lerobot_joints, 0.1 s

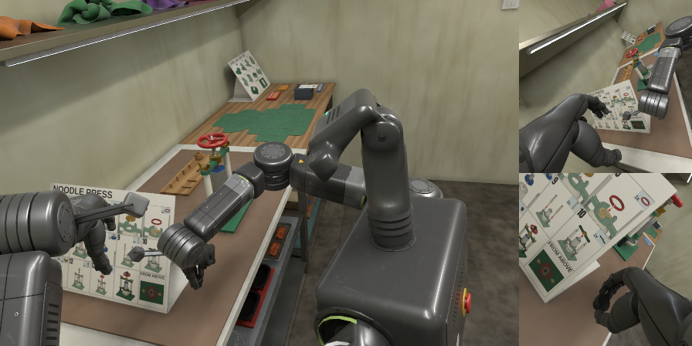R joints 107 -1 -99 85 75 -111 138, 498 25 91, 1 0 -100, 56 -83 0, 25, tips 16 27 124, 24 67 125, 7 66 125, -10 42 56, -22 42 51. L joints 127 69 -72 109 111 -74 8, 440 236 384, 22 -20 -95, -71 64 -30, 66, tips 15 -6 124, 24 -87 125, 7 -88 125, -10 -41 66, -21 -39 60. Torso joints 188. Base. Camera -38 466 736, 50 -72 -48, -85 -52 -10
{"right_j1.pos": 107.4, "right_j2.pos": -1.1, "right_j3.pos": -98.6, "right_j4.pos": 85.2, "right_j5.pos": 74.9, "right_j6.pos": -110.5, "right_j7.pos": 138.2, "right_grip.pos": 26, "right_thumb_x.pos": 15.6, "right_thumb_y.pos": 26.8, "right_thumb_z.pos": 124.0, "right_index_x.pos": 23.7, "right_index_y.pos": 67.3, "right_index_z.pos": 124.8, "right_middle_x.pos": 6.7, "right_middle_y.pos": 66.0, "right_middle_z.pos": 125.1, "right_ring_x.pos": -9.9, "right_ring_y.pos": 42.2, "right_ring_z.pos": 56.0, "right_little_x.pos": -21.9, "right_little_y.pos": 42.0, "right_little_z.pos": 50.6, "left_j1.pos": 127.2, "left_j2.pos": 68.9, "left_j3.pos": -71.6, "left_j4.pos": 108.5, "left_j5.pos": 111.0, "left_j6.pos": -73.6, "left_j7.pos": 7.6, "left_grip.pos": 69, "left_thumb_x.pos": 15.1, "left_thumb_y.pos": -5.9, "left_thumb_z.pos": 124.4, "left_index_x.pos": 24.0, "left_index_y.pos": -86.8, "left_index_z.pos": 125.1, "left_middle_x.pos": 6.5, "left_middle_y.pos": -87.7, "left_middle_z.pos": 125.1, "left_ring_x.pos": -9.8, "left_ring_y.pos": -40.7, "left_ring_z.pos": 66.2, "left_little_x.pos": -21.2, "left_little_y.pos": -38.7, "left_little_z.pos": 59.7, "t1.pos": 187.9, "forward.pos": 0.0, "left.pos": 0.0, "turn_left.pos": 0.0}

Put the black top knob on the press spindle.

{"right_j1.pos": 113.9, "right_j2.pos": 3.8, "right_j3.pos": -101.4, "right_j4.pos": 93.9, "right_j5.pos": 77.9, "right_j6.pos": -104.9, "right_j7.pos": 132.8, "right_grip.pos": 10, "right_thumb_x.pos": 16.3, "right_thumb_y.pos": 40.4, "right_thumb_z.pos": 120.3, "right_index_x.pos": 22.8, "right_index_y.pos": 60.8, "right_index_z.pos": 123.1, "right_middle_x.pos": 6.4, "right_middle_y.pos": 58.4, "right_middle_z.pos": 122.4, "right_ring_x.pos": -10.4, "right_ring_y.pos": 41.7, "right_ring_z.pos": 56.6, "right_little_x.pos": -21.4, "right_little_y.pos": 41.6, "right_little_z.pos": 50.9, "left_j1.pos": 126.9, "left_j2.pos": 69.1, "left_j3.pos": -71.8, "left_j4.pos": 108.7, "left_j5.pos": 110.9, "left_j6.pos": -73.4, "left_j7.pos": 7.5, "left_grip.pos": 69, "left_thumb_x.pos": 14.8, "left_thumb_y.pos": -5.6, "left_thumb_z.pos": 124.4, "left_index_x.pos": 23.9, "left_index_y.pos": -87.0, "left_index_z.pos": 125.1, "left_middle_x.pos": 6.6, "left_middle_y.pos": -87.5, "left_middle_z.pos": 125.0, "left_ring_x.pos": -9.8, "left_ring_y.pos": -40.7, "left_ring_z.pos": 66.2, "left_little_x.pos": -21.0, "left_little_y.pos": -38.6, "left_little_z.pos": 59.8, "t1.pos": 189.6, "forward.pos": 0.0, "left.pos": 0.0, "turn_left.pos": 0.0}
